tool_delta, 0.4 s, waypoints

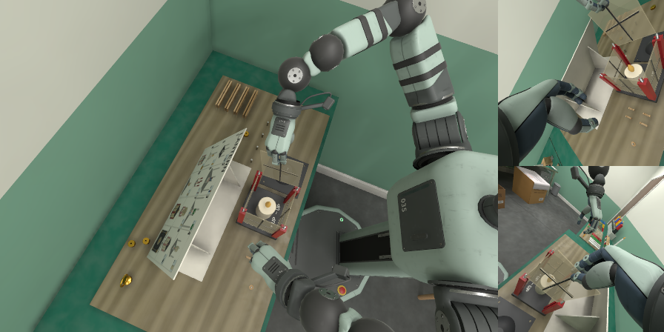R 131 562 255, 16 97 -17, -41 -9 -91, 0, tips 12 35 104, 20 44 105, 5 44 105, -9 36 47. L 88 590 16, -1 100 0, 68 0 -73, 39, tips 13 -14 104, 20 -66 105, 6 -66 105, -8 -34 55. Base. Camera 880, 8 92 38, 100 -8 0

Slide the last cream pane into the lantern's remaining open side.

R496505501500500500500t508541468i494475484m498478484r500500500 L500500500500500500501t500500500i500500500m500500500r500500500 B500500500
